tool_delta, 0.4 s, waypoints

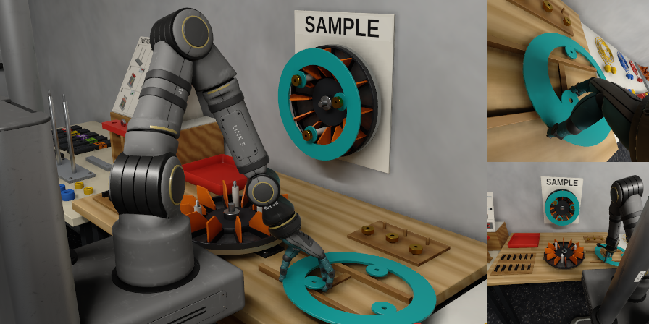R 93 605 1057, -17 98 0, 98 17 -11, 74, tips 13 -1 104, 18 88 105, 3 84 105. Base. Camera 1430, -1 31 95, 100 4 0

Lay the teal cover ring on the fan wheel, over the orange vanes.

R501499495497500502485t502538496i499478504m500487500 B500500500
